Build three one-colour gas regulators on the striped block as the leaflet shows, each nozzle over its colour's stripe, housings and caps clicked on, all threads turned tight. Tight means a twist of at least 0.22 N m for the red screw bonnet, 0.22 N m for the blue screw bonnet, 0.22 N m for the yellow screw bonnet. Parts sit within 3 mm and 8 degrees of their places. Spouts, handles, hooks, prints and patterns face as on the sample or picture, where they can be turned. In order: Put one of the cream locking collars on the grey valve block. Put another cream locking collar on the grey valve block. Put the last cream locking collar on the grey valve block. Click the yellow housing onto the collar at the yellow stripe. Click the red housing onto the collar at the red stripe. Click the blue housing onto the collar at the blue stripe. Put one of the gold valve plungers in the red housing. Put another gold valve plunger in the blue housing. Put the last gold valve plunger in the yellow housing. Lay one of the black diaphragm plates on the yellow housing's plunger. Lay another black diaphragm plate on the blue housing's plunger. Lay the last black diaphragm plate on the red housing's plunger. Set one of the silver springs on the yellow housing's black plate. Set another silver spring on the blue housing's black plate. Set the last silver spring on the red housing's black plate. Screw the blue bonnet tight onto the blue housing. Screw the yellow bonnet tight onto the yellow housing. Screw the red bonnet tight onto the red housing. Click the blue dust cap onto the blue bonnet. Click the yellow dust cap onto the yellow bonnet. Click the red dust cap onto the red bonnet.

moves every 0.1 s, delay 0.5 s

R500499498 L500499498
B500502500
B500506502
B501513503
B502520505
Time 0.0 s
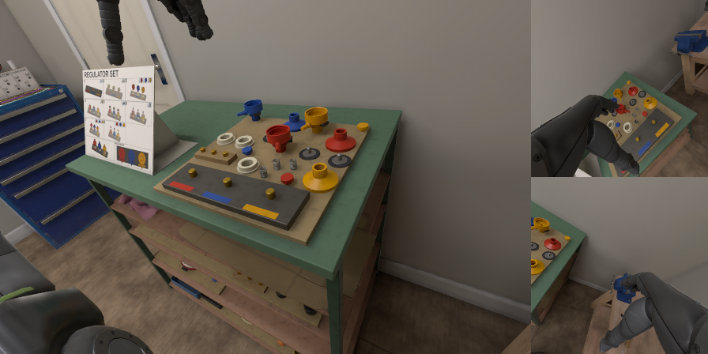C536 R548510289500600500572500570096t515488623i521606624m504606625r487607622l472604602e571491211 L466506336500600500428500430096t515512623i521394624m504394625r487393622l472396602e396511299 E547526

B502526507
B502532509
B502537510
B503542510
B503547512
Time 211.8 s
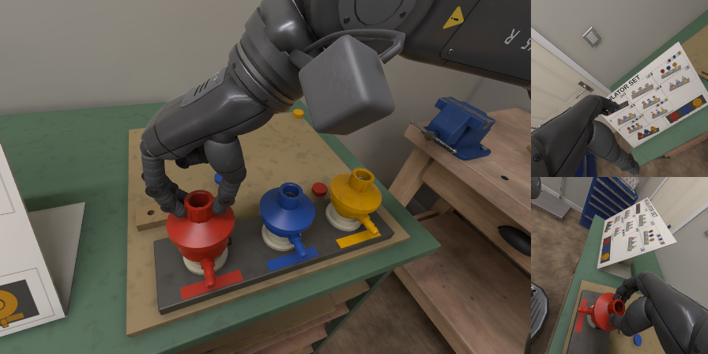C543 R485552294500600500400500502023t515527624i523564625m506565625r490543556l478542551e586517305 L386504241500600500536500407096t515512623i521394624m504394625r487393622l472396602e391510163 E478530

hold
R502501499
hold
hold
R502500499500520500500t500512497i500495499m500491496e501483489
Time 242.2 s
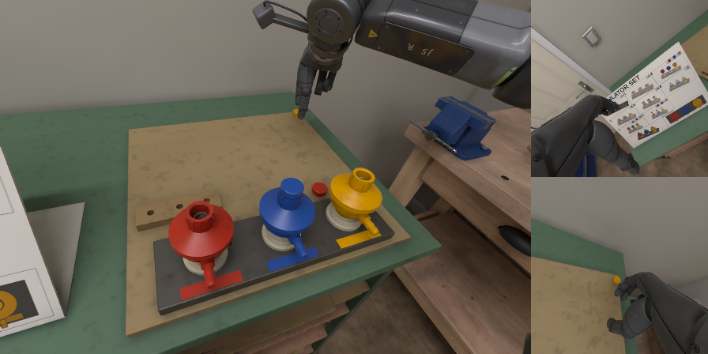C543 R524562375500600499512501599042t515518625i524575625m506575625r490540566l479539559e587520306 L386504241500600500536500407096t515512623i521394624m504394625r487393622l472396602e391509163 E478530

R501512512
R501507503
R500503500
hold
R500500499
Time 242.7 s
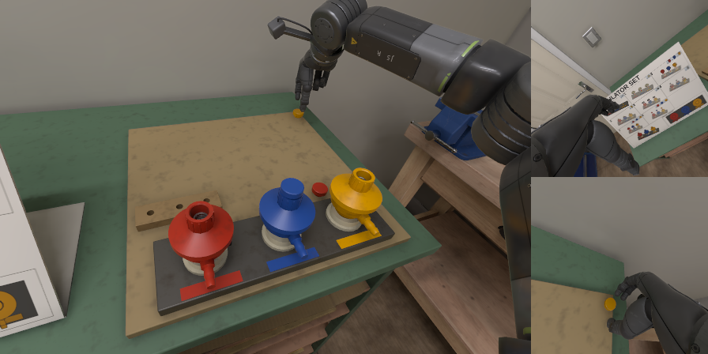C543 R528571398500600499503501600042t515518625i524575625m506575625r490540566l479539559e579528313 L386504241500600500536500407096t515512623i521394624m504394625r487393622l472396602e391509162 E478530

hold
hold
hold
hold
hold
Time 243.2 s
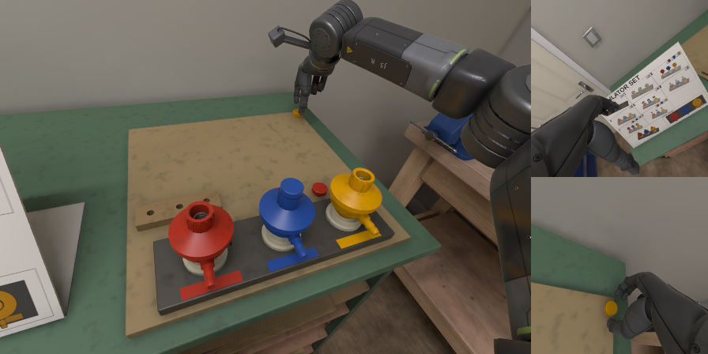C543 R528574401500600500502500600042t515518625i524575625m506575625r490540566l479539559e577531314 L386504241500600500536500407096t515512623i521394624m504394625r487393622l472396602e391510162 E478530

R500498499
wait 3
R501504499
R501508499t500503500i500498500m500498500
R501511499t500506500i500496500m500495500e501501500
R501509499i500496500
Rt500505500i500496500m500495500
R501499499t500505500i500496500m500495500
Rt500505500i500496500m500495500
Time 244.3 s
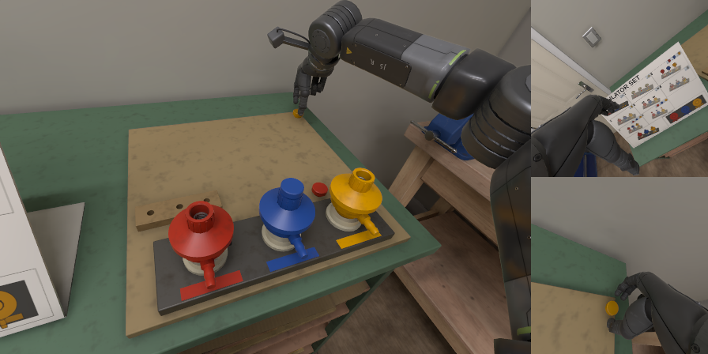C543 R528575400500600500502500600042t515518625i524575625m506575625r490540566l479539559e577531314 L386504241500600500536500407096t515512623i521394624m504394625r487393622l472396602e391510162 E478530

Rt500505500i500496500m500495500
Rt500505500i500496500m500495500
Rt500504499i500499500m500499500
Rt501513496i499495499m500495498r500500498l500500498
Rt502522492i499491497m500491495r500500497
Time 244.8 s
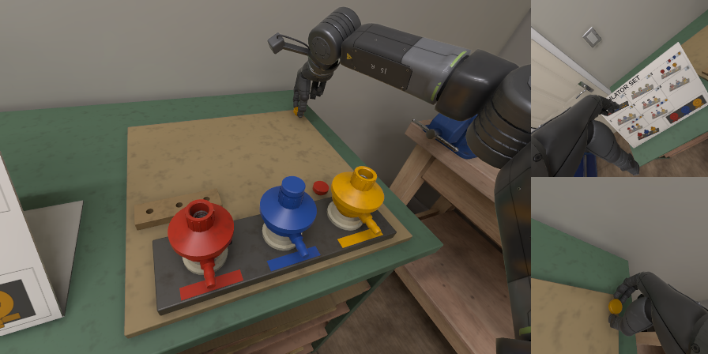C543 R528577400500600500502500600027t515526625i524569625m506568625r490540566l479539559e578530313 L386503240500600500536500407096t515512623i521394624m504394625r487393622l472396602e391509162 E478530

Rt502524492i498489497m500489495l501500497
R501496499t502524492i498487496m499488495r500500497
R501491499t502523492r500500497l501500498
R501484493r500500497l500500498
R502479482r500500497l500500498
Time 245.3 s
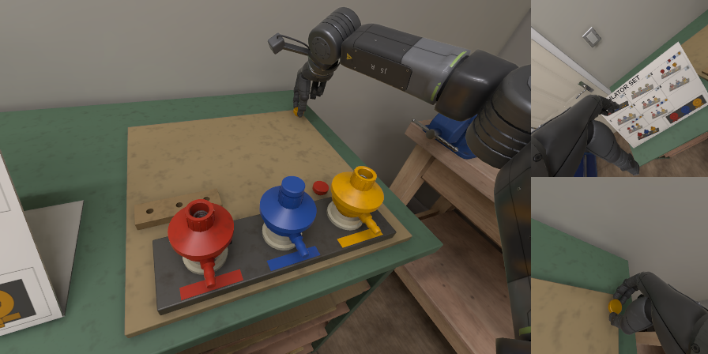C543 R528577400500600500502500600022t516529624i524567625m506566626r490540565l479539558e578530313 L386503240500600500536500407096t515512623i521394624m504394625r487393622l472396602e391509162 E478530

R504477468
R506478456500499500500r500501497l500501498
R507480449
R507482447
R507482446t501523492r499501498l500501498
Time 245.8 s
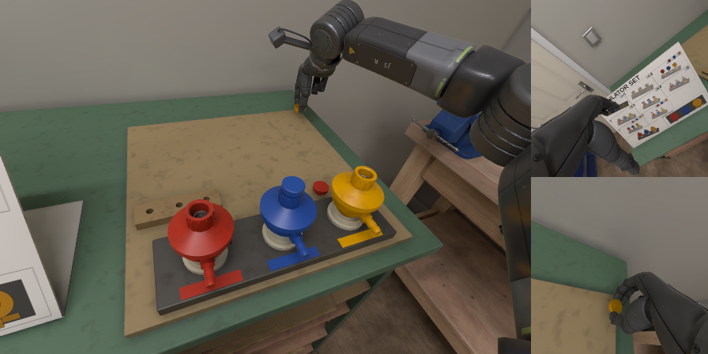C543 R529573398500600500502500600021t516530624i523567625m505565625r490540561l479539555e579529313 L386503240500600500536500407096t515512623i521394624m504394625r487393622l472396602e391509162 E478530

R506482447e526494480
R506482446499499500500e523494480
R506482446r500502499e521496481
R507484447e519499483
R506482447
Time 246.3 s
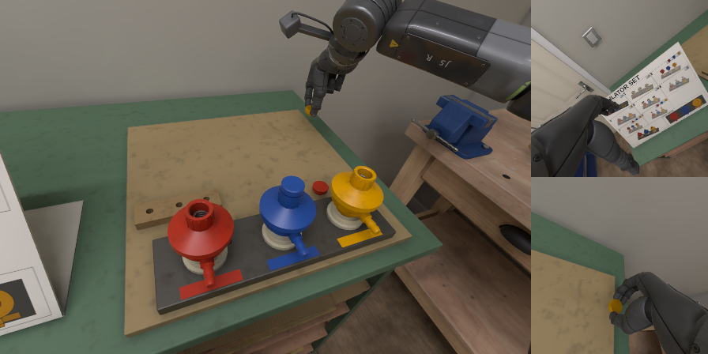C543 R531563375500600501501499600021t516530624i523567625m505565625r491541558l479540552e594524304 L386503240500600500536500407096t515512623i521394624m504394625r487393622l472396602e391509162 E478530

R507482446499499499500e514503488
R507483446
R507483447
R506483447499499500500
R505488453e506501494
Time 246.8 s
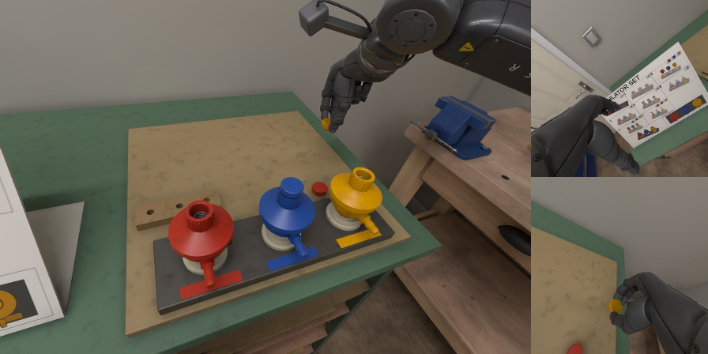C543 R534555348499600501501499600021t515530624i523566625m505565625r490543556l478541551e606524295 L386504241500600500536500407096t515512623i521394624m504394625r487393622l472396602e391510163 E478530

R504496464
R503503478
R502505490
R500504498
hold
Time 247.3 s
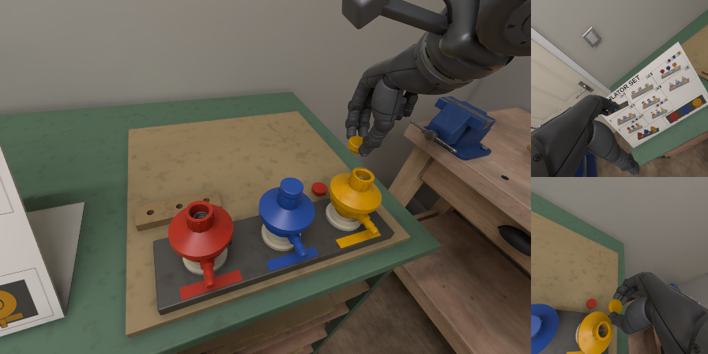C543 R537547322500600501499499600021t515530624i523566625m505565625r490543556l478541551e612524288 L386504241500600500536500407096t515512623i521394624m504394625r487393622l472396602e391509163 E478530

hold
hold
hold
hold
R500500501
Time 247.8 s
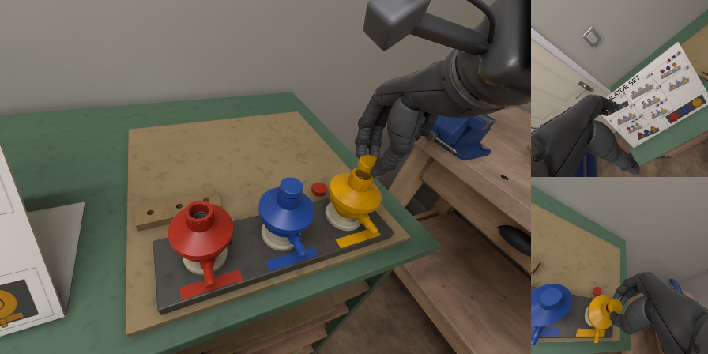C543 R538548314500600500499500600021t515530624i523566625m505565625r490543556l478541551e614525287 L386504241500600500536500407096t515512623i521394624m504394625r487393622l472396602e391509163 E478530

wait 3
R501501499
R500503499
R500505500
R500505500
R501505500
R501505500
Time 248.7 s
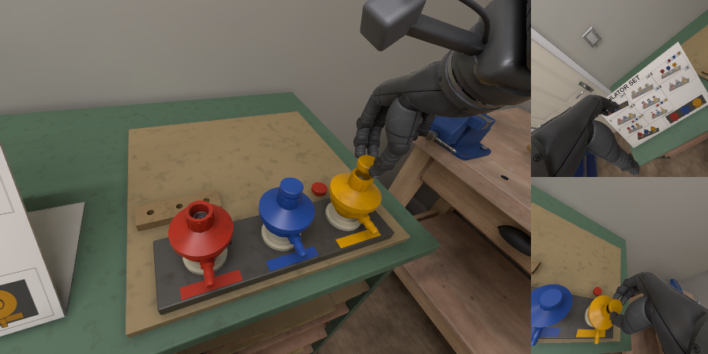C543 R538549314500600500499500600021t515530624i523566625m505565625r490543556l478541551e613525288 L386504241500600500536500407096t515512623i521394624m504394625r487393622l472396602e391509163 E478530

R500506500
hold
R501499500
hold
hold
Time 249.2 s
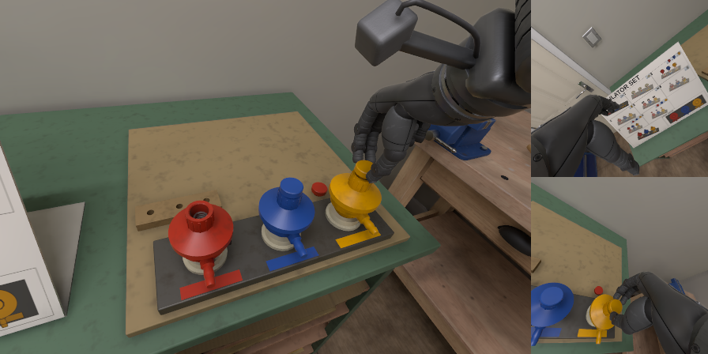C543 R538551314500600500499500600021t515530624i523566625m505565625r490543556l478541551e614526288 L386504241500600500536500407096t515512623i521394624m504394625r487393622l472396602e391509163 E478530

hold
hold
R500500500
Rt503526490i498486496m501487495
R500503500t504532486i498483494m500484493
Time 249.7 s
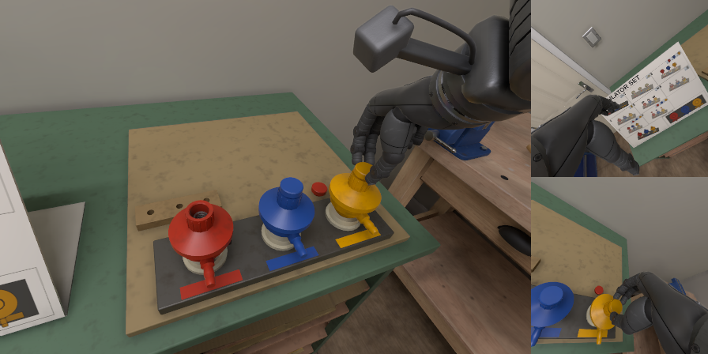C543 R538552314500600500499500600021t515530624i523566625m505565625r490543556l478541551e614527288 L386504241500600500536500407096t515512623i521394624m504394625r487393622l472396602e391510163 E478530

R500507500t504533486i498482494
R500510500m499483493
R501512500
R501514500t505534485i498484495
R501516500
R501517500
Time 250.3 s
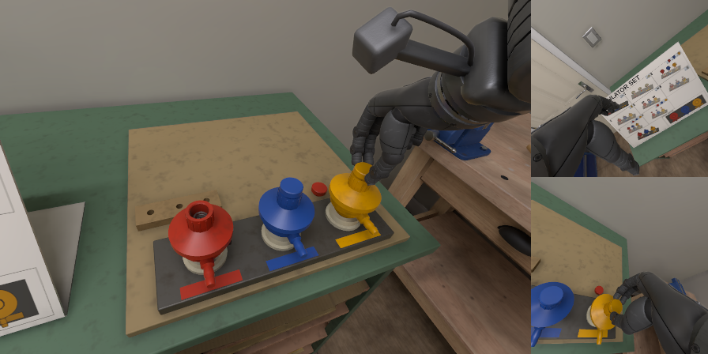C543 R538552314500600500499500600020t515530624i524566625m506565625r490543556l478541551e614527288 L386504241500600500536500407096t515512623i521394624m504394625r487393622l472396602e391510163 E478530

hold
hold
R501510501
R501503501t503526490i498488496m500488496
R501500501t501509498i499496499m500495499
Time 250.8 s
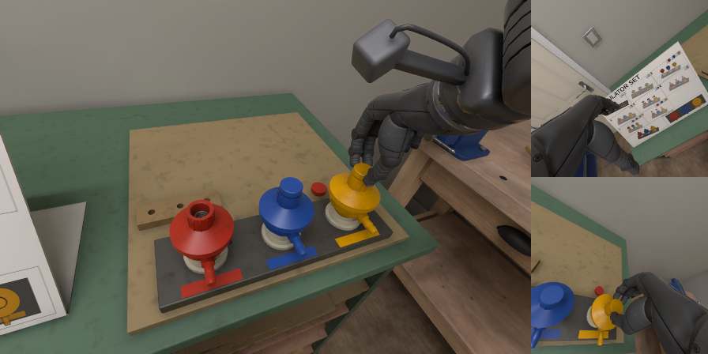C543 R538553315499600502499498600020t514531624i524566625m505565624r490543556l478541551e615528289 L386504241500600500536500407096t515512623i521394624m504394625r487393622l472396602e391510164 E478530

R500499500t500499500i500501500m500500499
R500498500t500499500i500501500m500501499
Rt500499499i500502500m500502499
Rt500499500i500502500m500502500
Rt500494500i500505500m500505500r500499501l500499501
Rt501490500i500507500m500508501r500499502l501498503
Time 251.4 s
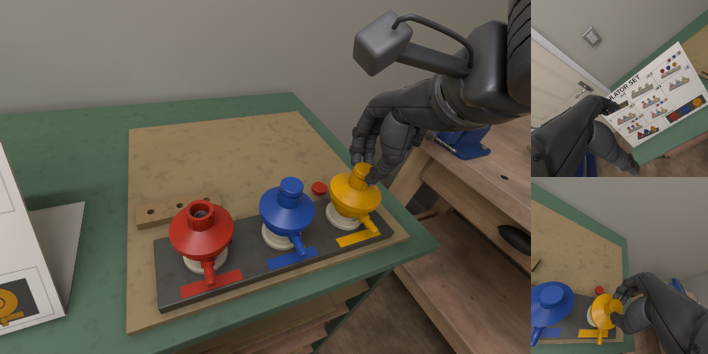C543 R538552314500600500499500600021t514530624i524566625m505565625r490543556l478541551e614527288 L386504241500600500536500407096t515512623i521394624m504394625r487393622l472396602e391509163 E478530

R501499500t501492500r500498506l500498505
R501491500m501503501r500499504
R500483501500501500500r500497504
R496481509500504500500m501500500r500498503l500501503
R491486520500508500500r500499503e485484508
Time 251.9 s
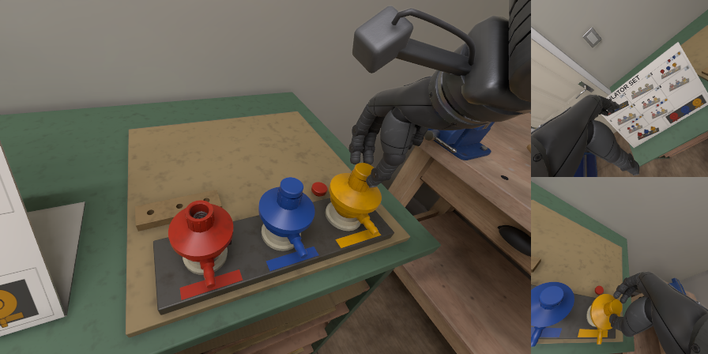C543 R538552314500600500499500600031t514525624i524571625m505570624r490542556l478541551e614527288 L386503241500600500536500407096t515512623i521394624m504394625r487393622l472396602e391509163 E478530

R487498531500512500500r500500502l501500502e481485512
R485510536501515500500r500500502l501500501
R489525529501516500500r500501502
R493536518500517500500l500500501
R497544507500516500500
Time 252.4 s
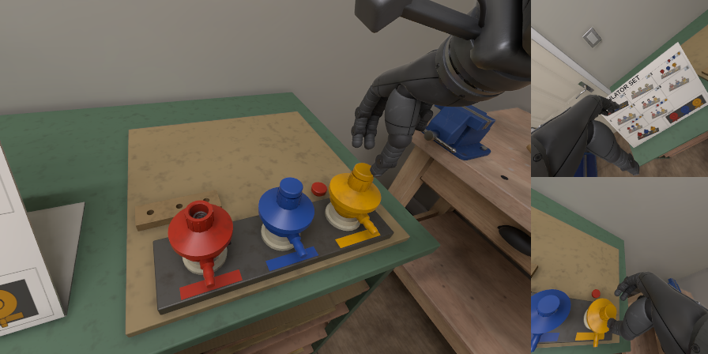C543 R537546317500600500503500600042t515518624i524575625m506575625r490539563l478540557e612524289 L386504241500600500536500407096t515512623i521394624m504394625r487393622l472396602e391509163 E478530

R499546502501514500500l500499501e491507511
R501540500501511500500
R501529499500508500500
R501518499500505500500
R501509500
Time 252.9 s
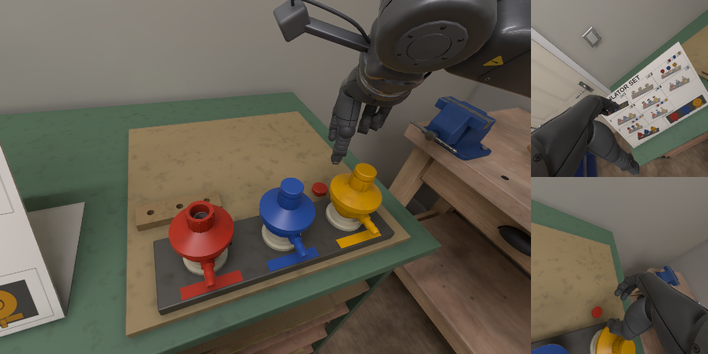C543 R531557330500600499530501596042t515518624i524575625m507575625r490540566l479540559e602521296 L386504241500600500536500407096t515512623i521394624m504394625r487393622l472396602e391509163 E478530

R501503499
R501501499
hold
hold
R500504499
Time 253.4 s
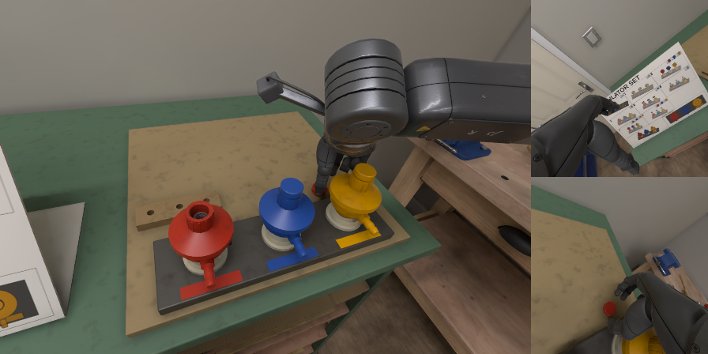C543 R531573330500600500544500590042t515518624i524575625m507575625r490540566l479539560e599524301 L386504241500600500536500407096t515512623i521394624m504394625r487393622l472396602e391509163 E478530

R499509499t500502500i499498500m500498500
R499511499t500505500i499496500m500496500
R500510499m500496500
R501507498t500504500i500496500m500496500
Rt500503500i500496500m500496500
Rt500503500i500496500m500496500
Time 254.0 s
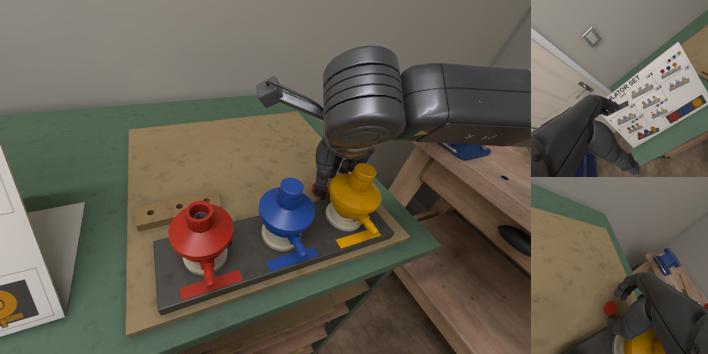C543 R531574330500600500544500590042t515518624i524575625m507575625r490540566l479539560e599525301 L386504241500600500536500407096t515512623i521394624m504394625r487393622l472396602e391510163 E478530

Rt500503500i500496500m500496500
Rt500504500i500496500m500496500
Ri500496500m500496500
Rt500501500i500496500m500496500
Rt500504499i500499499m500499499
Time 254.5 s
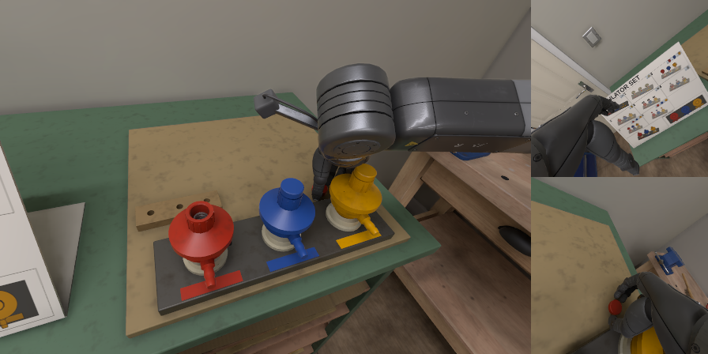C543 R531578330501600500544500590031t515523624i523570625m507570625r490540566l479540558e598526302 L386504241500600500536500407096t515512623i521394624m504394625r487393622l472396602e391510163 E478530

Rt501514497i499496499m499495498r500500498l500500499
R501498498t502523493i499492497m499492496r500500497l500500498
R501493498t502523492i499490497m499490496
R501482499501500501500t502522492i499488496m500488495r500500497l500500498
R501469499501498501500t501516495i499490497m500490497r500500497l500501498
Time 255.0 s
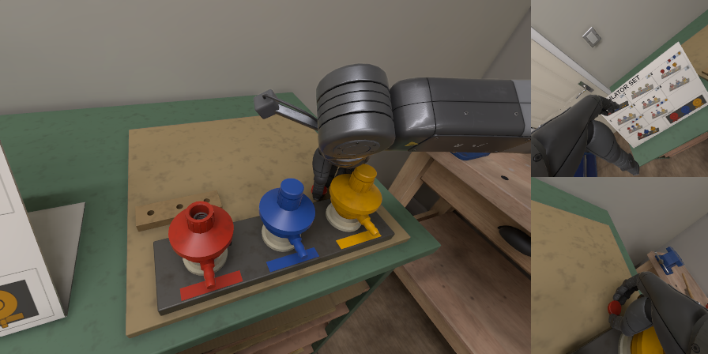C543 R531578330501600499544500590024t515526624i524565625m507564625r490540566l479539558e598526302 L386504241500600500536500407096t515512623i521394624m504394625r487393622l472396602e391510163 E478530

R500458498500497500500t501510497i499493498m500493498l501501498e501483491
R498451497500496500500t500505499i499496499m500496499r500500497l500501498
R491450492500495500500t500504499i499497500m500497499r500501498
R481455484500494500500t500505499r499501499
R471467476500494500500t501506499i499498500m500498499r499501501l500499501
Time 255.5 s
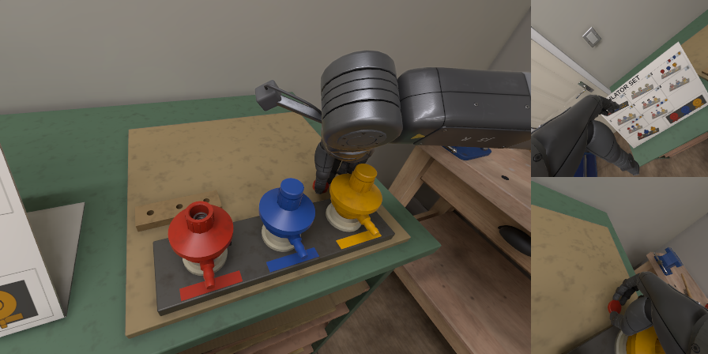C543 R531573330500600500543500590019t515530624i524565625m506564625r490540562l479540556e599526302 L386504241500600500536500407096t515512623i521394624m504394625r487393622l472396602e391509163 E478530

R463479470500494500500e467472501
R459490467500494500500t501508498i499496499m500497499e464474502
R458494466500495500500e461475501
R458496465500495500500m500496499r500500501l501500501
R459496466500495501500t500507499
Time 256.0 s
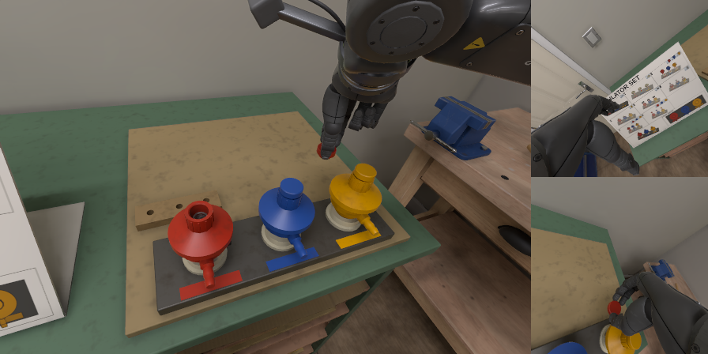C543 R525550326500600500536500593021t515528624i524564625m506563625r490541559l478541553e596516298 L386504241500600500536500407096t515512623i521394624m504394625r487393622l472396602e391509163 E478530

R459496466500495501500
R460497467499495500500e456482493
R465500471499495500500t500508498m500497499
R474505478500496501500
R486507487500498501500
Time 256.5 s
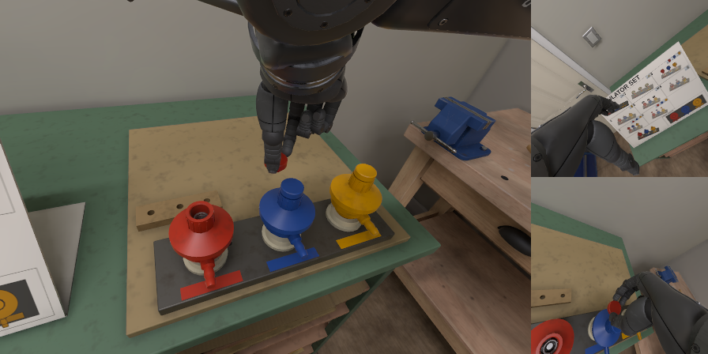C543 R504546309501600500526500596021t515528624i523564625m506564625r490541561l478540555e577503299 L386504241500600500536500407096t515512623i521394624m504394625r487393622l472396602e391509163 E478530

R496507495
R501504499
R502502500
R501500500
hold
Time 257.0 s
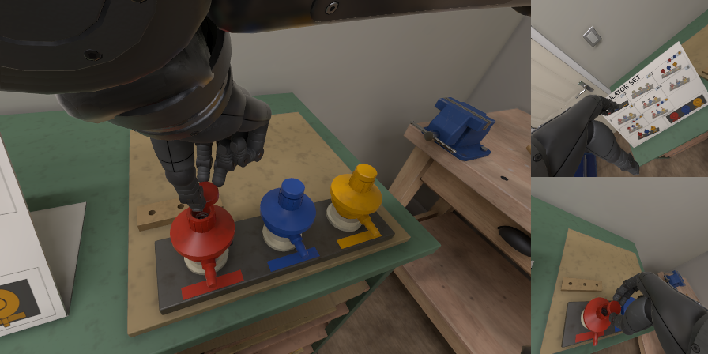C543 R486547295500600500519500598020t515528625i523564625m506563625r490541561l479540555e557495297 L386504241500600500536500407096t515512623i521394624m504394625r487393622l472396602e392510163 E478530

hold
hold
hold
hold
R502499500
